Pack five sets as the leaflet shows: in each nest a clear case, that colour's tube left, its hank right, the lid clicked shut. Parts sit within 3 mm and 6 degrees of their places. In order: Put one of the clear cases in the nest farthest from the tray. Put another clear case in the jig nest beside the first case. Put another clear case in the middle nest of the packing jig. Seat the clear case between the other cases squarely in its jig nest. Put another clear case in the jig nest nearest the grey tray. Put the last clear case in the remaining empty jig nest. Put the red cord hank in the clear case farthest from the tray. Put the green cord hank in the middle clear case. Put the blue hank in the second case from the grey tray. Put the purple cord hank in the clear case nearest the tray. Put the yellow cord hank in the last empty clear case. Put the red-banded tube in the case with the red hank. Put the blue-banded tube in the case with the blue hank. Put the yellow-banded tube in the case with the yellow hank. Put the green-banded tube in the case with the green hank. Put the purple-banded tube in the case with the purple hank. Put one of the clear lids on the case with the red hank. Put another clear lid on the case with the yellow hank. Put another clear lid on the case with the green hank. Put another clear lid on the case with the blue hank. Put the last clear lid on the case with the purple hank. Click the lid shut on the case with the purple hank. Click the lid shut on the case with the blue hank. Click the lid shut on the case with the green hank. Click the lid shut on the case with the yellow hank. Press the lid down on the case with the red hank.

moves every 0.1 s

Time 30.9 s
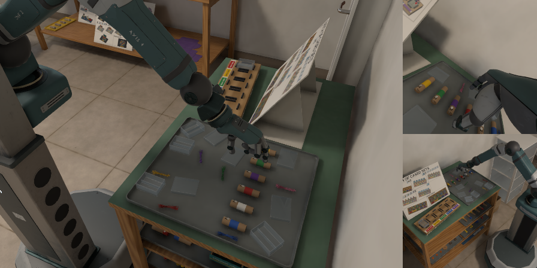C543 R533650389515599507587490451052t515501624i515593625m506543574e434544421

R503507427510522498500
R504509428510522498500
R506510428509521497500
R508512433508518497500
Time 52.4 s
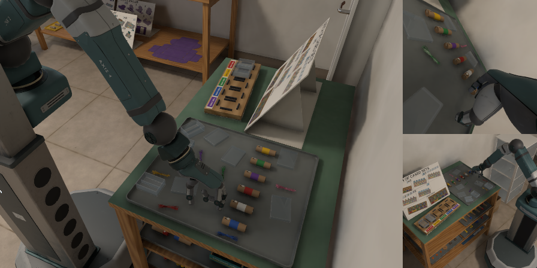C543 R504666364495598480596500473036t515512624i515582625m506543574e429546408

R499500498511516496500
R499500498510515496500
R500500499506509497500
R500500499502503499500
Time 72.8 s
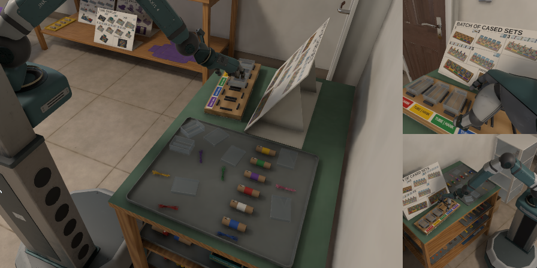C543 R527652493520585548595496468048t515504624i515591625m506543574e434542459

R465498441488499503500t500500501i500499500m500501500
R465499441488499504500t500498500
R465500441488499504500t500497500m500500501
R466501440488500505500
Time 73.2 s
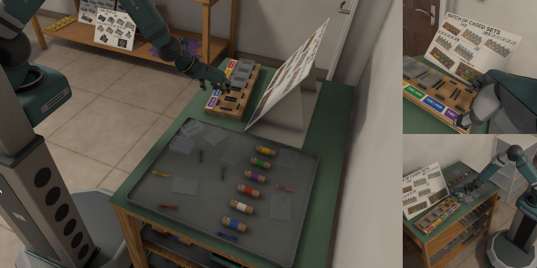C543 R513651468516593534595495469047t515505625i515589626m506544574e426533450

R466503440489500505500
R466505439489501506500
R466506439490502506500
R466508439491503506500
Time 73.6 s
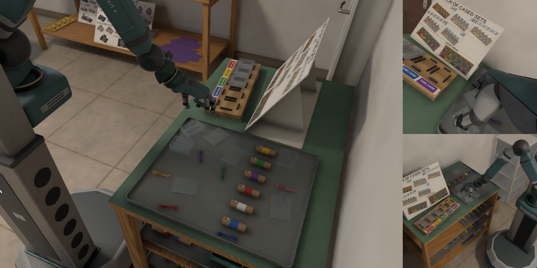C543 R499653444510597520595497469047t515504624i515590625m506543574e420527441

R468510444493504505500
R473512451494504504500
R481511464496503503500
R488509477498503502500
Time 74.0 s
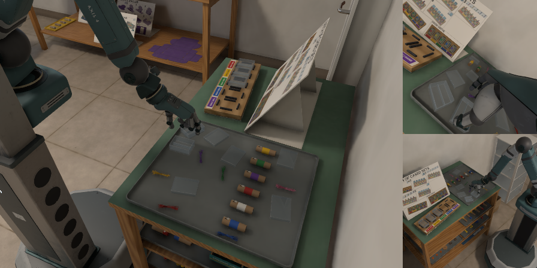C543 R488657426506599512593499464047t515504624i515590625m506543574e418527434

R493505487
R496503493
R499501496
R500501497
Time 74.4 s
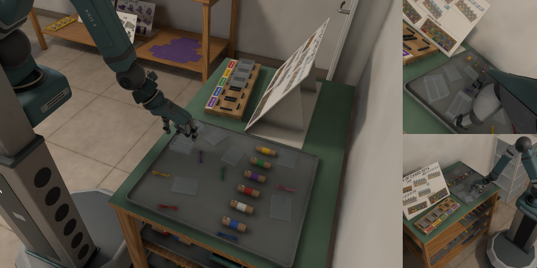C543 R486659422505599511593500462047t515504624i515590625m506543574e419527432

R500500498500500500500
hold
hold
hold
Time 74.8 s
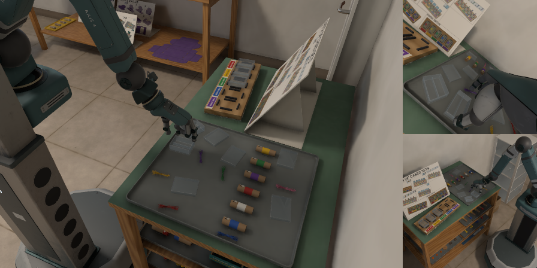C543 R486659422505599511593500462047t515504624i515590625m506543574e419527432

R500510499
R501519498499499501500
R501522499
R501518500500500500500
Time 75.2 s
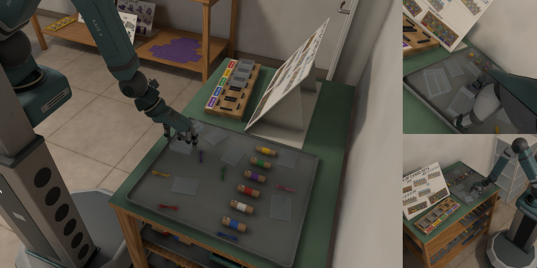C543 R486666421504599511593500463047t515504624i515590625m506543574e424531431

R500511500
hold
hold
Rt500504500i501496500
hold
